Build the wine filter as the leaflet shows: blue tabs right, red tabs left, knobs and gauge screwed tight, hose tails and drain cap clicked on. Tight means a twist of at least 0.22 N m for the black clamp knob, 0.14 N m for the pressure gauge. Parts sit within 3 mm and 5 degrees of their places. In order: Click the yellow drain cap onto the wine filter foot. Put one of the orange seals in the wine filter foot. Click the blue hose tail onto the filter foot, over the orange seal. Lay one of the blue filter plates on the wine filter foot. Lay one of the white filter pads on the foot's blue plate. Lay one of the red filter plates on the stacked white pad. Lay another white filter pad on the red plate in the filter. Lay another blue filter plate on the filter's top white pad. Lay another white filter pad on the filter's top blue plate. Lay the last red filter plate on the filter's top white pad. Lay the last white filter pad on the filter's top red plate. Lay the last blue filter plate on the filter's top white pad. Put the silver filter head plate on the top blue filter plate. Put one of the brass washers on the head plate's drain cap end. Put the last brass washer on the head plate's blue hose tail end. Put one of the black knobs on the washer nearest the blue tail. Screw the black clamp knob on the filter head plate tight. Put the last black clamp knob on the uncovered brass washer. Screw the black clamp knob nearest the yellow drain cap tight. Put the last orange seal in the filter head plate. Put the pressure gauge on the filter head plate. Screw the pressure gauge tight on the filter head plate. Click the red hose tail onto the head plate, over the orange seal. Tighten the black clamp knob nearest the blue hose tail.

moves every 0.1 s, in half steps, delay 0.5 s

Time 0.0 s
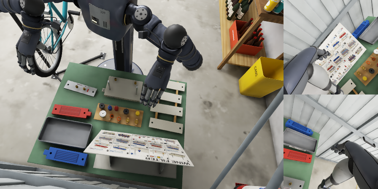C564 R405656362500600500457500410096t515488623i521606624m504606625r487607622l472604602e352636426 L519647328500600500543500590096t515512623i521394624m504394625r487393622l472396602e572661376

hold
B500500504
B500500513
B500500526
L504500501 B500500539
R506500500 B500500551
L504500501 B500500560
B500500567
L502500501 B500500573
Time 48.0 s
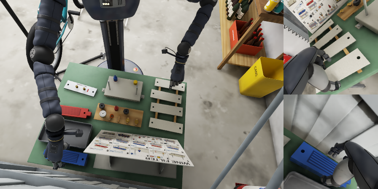C564 R425723275500600500483500401062t515508624i524585625m506585625r490540566l479539560e401662374 L563727383500600500518500598043t515493625i515413626m506457577r490460566l479461560e605651473

Lm501487499
hold
R500502500
R500506500
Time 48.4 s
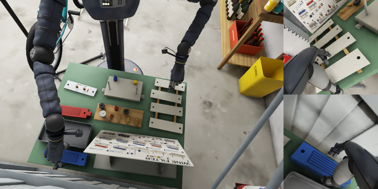C564 R425723275500600500483500401062t515508624i524585625m506585625r490540566l479539560e401662374 L563727383500600500518500598096t515512623i523394624m505407626r490460566l479461560e605651473

R500512500
R499520502
R499522502
R500516500
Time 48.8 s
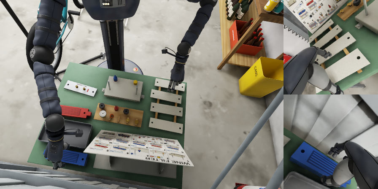C564 R425723275500600500483500401062t515508624i524585625m506585625r490540566l479539560e401662374 L563727383500600500518500598096t515512623i524398626m506394625r490460566l479461560e605651473

R500510500
hold
hold
Rt500504500i500497500m500497500
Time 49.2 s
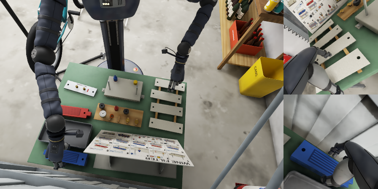C564 R425727275500600500483500401062t515508624i524585625m506585625r490540566l479539560e403663374 L563727383500600500518500598096t515512623i524398626m506394625r490460566l479461560e605651473

Rt500505500i500495500m500495500
Rt500505500m500495500
Rt500504500i500495500m500495500
Rt499500500i500499500m500499500
Rt500511499i499495499m500495499r500500498l500500499
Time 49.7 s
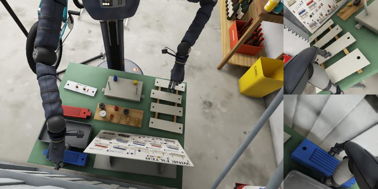C564 R425728275500600500483500401061t515509624i524585625m506585625r490540566l479539560e404663374 L563727383500600500518500598096t515512623i524398626m506394625r490460566l479461560e605651473

Rt501523497i499490499m500490498r500500497l500500497
R500490503t503531493i499486498m500486496r500500497l501500497
R502476507i499486498r500500497
R504450514t503531493i499483498m500484496r500500497l501501497
R505428525t502530493r500500497
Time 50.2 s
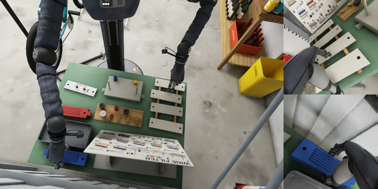C564 R425728275500600500483500401053t515512624i524580625m506580625r490540566l479539559e404663374 L563727383500600500518500598096t515512623i524398626m506394625r490460566l479461560e605651473

R507410535i498483497r500500497l500500498e440488512
R509402542m499484496r500500497l500500498
R512400547
R514402551
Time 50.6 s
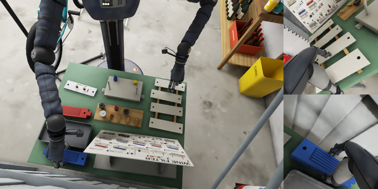C564 R425723276500600500483500401050t515515624i524580625m507580625r490540562l479539556e400663375 L563727383500600500518500598096t515512623i524398626m506394625r490460566l479461560e605651473

R520410557t502531492r500501498l500501499
R529420562
R542438570
R553456579r499502499l500501499e493498502
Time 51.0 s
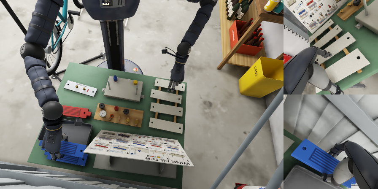C564 R427704285500600499483500402050t515514625i523579625m506579625r491540558l479540553e388661378 L563727383500600500518500598096t515512623i524398626m506394625r490460566l479461560e605651473

R562476584
R568488584
R572498585
R572498585
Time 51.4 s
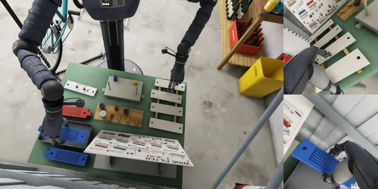C564 R432688296500600499483499402050t515514624i523579625m506579625r491541557l479541552e383659379 L563727383500600500518500598096t515512623i524398626m506394625r490460566l479461560e605651473

R571500587
R571500587
R572500585500498500500
R572500585e556516493
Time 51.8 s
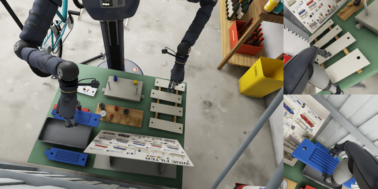C564 R447684316500600499483499402050t515514624i523579625m506579625r490542556l478542551e385662380 L563727383500600500518500598096t515512623i524398626m506394625r490460566l479461560e605651473

R572498585e549486476
R572498585e537436450
R568502584e539408439
R562510579503500500500e550414448
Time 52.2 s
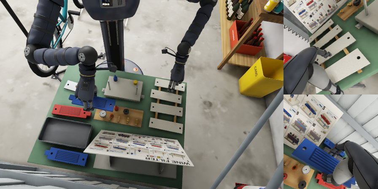C564 R462684334500600499483499401050t515514624i523579625m506579625r490542556l478542551e394667379 L563727383500600500518500598096t515512623i524398626m506394625r490460566l479461560e605651473

R555526571e557452470
R549542560e556486490
R535556543e539498497
R522564527e525492495
